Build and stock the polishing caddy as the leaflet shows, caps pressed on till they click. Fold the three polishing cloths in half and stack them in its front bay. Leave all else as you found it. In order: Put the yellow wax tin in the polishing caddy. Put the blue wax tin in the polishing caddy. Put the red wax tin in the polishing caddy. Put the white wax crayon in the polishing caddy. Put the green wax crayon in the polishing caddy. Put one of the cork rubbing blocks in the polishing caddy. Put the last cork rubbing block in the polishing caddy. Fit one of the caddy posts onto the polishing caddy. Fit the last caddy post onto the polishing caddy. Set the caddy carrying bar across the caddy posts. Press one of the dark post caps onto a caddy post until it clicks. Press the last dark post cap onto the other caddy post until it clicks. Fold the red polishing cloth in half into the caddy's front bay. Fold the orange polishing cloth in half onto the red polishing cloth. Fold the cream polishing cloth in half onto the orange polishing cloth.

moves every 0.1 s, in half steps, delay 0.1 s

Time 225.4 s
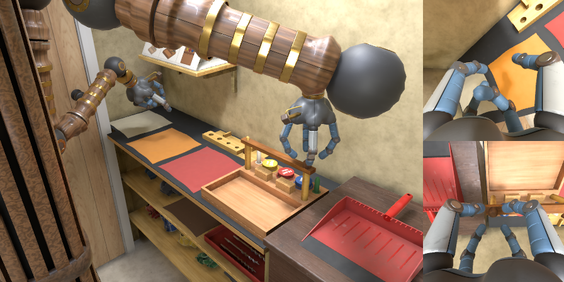C527 R564629478500600500513500599060t500461678i540500678m500540678r460500679e552542376 L432640617544576547574499432077t500567679i532500679m500470679r526500614e364620492

R497488500
hold
hold
Rt500496502i505500502m500503502r495500502
Rt500479506i526500506m500520506r478500505
Rt500459506i559500503m500545505r429500499
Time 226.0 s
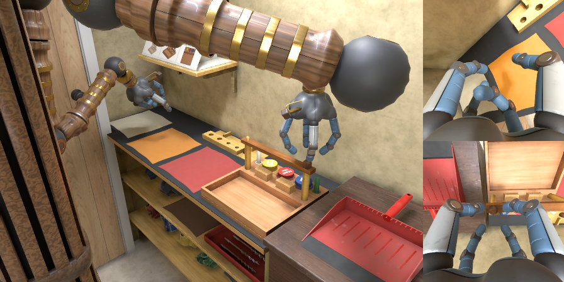C527 R564627478500600500513500599064t500458680i543500680m500542680r458500680e553539375 L432640617544577547574499432077t500567679i532500679m500470679r526500614e364620492

Rt500444500i588500485m500556500r416500489
Rt500451495m500551495r428500481
Ri549500476
Rr483500489
Rt500495498i512500491r486500489
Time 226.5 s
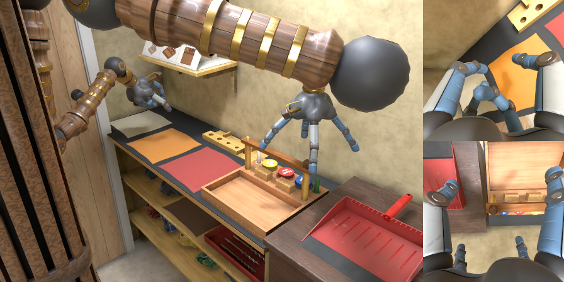C527 R564627478500600500513500599195t500393680i636500665m500607680r366500667e553539375 L432640617544577547574499432077t500567679i532500679m500470679r526500614e364620492

Ri507500495r489500491
Rt500502500m500500499
R496498504t500512500m500494499
R493496510t500514500m500489499
R491496519501502499500t500511500m500488500
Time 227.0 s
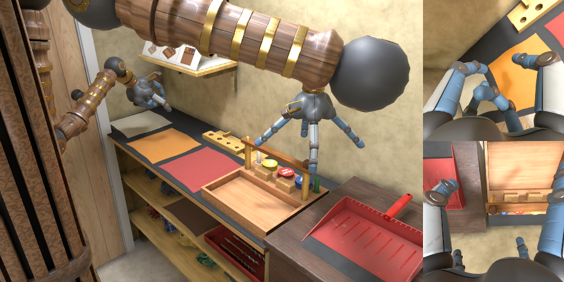C527 R564627478500600500513500599188t500398679i646500658m500605679r354500658e553540376 L432640617544576547574499432077t500567679i532500679m500470679r526500614e364620492

R487496526t500506500m500488500
R484496532500502500500t500505500m500488500
R482494537500504500500t500504500m500488500
R479496540t500506500m500488500
R479496540499502499500t500507500m500488500
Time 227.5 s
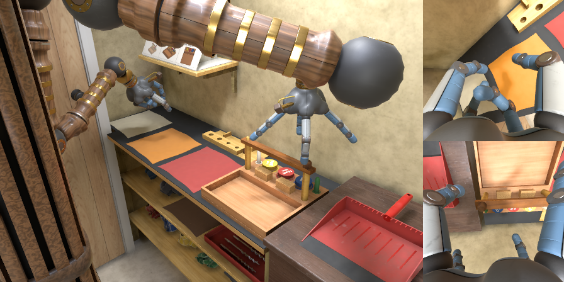C527 R560626487500600500516500599158t500409679i646500658m500586679r354500658e554541382 L432640617544577547574500432077t500567679i532500679m500470679r526500614e364620492

R480496539499504499500t500508500m500488500
R479496540500504500500t500508500m500488500e509498541
R479498540t500508500m500488500
R480498539500502500500t500508500m500488500
R479498540501504499500t500508500m500488500
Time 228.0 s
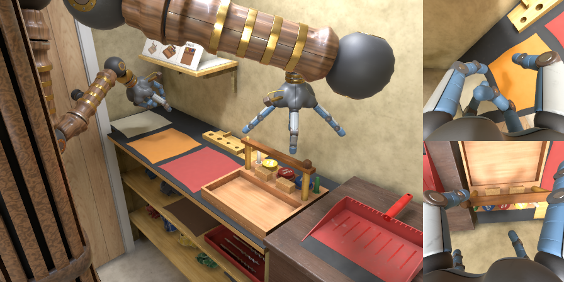C527 R555625498500600499518501598128t500421679i646500658m500569679r354500658e557542394 L432640617544577547574500432077t500567679i532500679m500470679r526500614e364620492

R479498540501504499500t500508500m500488500
R479498538500504500500t500509500m500488500
R479496538500504500500t500511500m500488500
R479498540t500512500m500488500
R480500539501504499500t500512500m500488500e500502541
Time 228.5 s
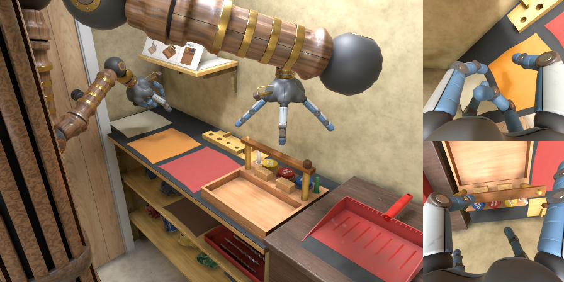C527 R550625509500600499522500598096t500435679i646500658m500551679r354500658e557544405 L432640617544577547574499432077t500567679i532500679m500470679r526500614e364620492

R479500538t500512500m500488500e500500541
R477498539501504501500t500512500m500488500e499502543
R477500539501504501500t500513500m500488500
R479500538500504500500t500513500m500488500
R477502536500504500500t500513500m500494500
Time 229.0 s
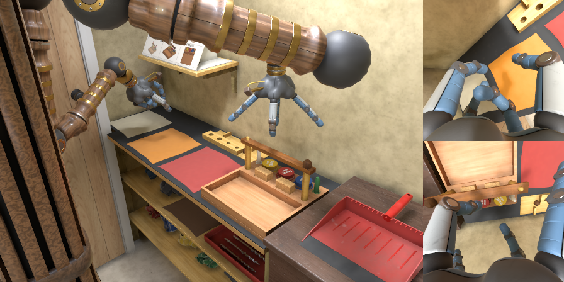C527 R545626520500600500526500597060t500455679i646500658m500534679r354500658e557544416 L432640617544577547574499432077t500567679i532500679m500470679r526500614e364620492

R477502536501504499500t500513500m500495500
R476502538501504499500m500498499
R477502539501504499500t500505497i499500501m500489495r502500502
R479504538500506500500t500503500i500500499m500499500r499500500e492502544
R477504536t500504498i499500500m500496498r501500501e492500541
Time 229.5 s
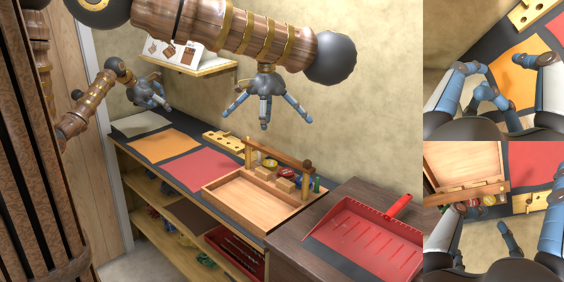C527 R539627531500600500530500595034t500470678i646500658m500524677r355500658e555547427 L432640617544577547574499432077t500567679i532500679m500470679r526500614e364620492

R479504538501504499500t500510496i497500503m500490495r504500503e490504540
R479504538501504499500t500501501i503500497m500503502r500500499e489506539
R480506536501504501500t500501500i504500496m500499500r498500498e487506540
R479506535501504501500t500496503i504500496m500509504r492500493e487504537
R480508536501506499500r492500493
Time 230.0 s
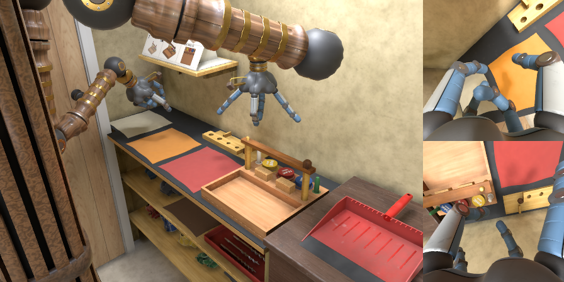C527 R534629542500600500534500594028t500474677i644500659m500522677r360500662e552547438 L432640617544577547574499432077t500567679i532500679m500470679r526500614e364620492

R480508536r495500496
R480508536501504499500
R482510537
R483514536500504500500
R484520532500504500500
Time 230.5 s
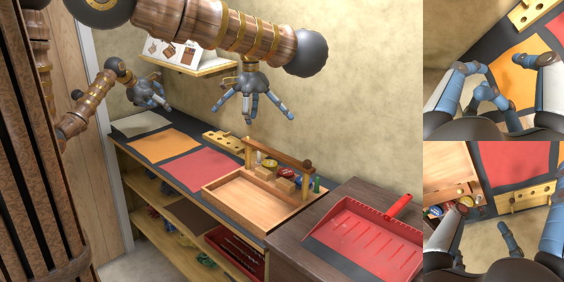C527 R529632552501600500538500593035t500473679i646500658m500527679r354500658e548549449 L432640617544577547574499432077t500567679i532500679m500470679r526500614e364620492

R486524530503504500500
R487526529503504500500e481506532
R488528527501504499500
R488528524
R490532523500502500500
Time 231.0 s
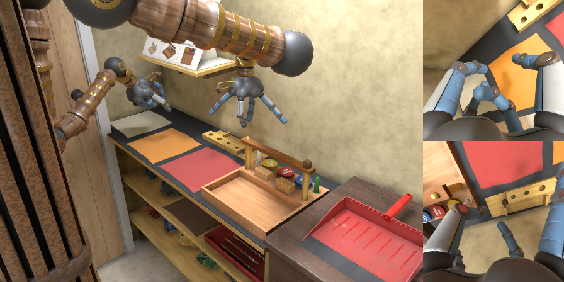C527 R525639561501600500541500591035t500473679i646500658m500527679r354500657e542551459 L432640617544577547574499432077t500567679i532500679m500470679r526500614e364619492

R492532523
R494534521503502500500
R496536519
R498538517501502499500
R501538514
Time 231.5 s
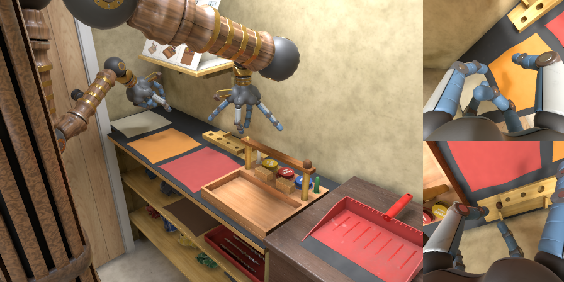C527 R524649568500600500543500590035t500473679i646500658m500527679r354500657e536556466 L432640617544577547574499432077t500567679i532500679m500470679r526500614e364619492

R502538513e480510522
R503538511e480508522
R503538511
R505540510
R503536508
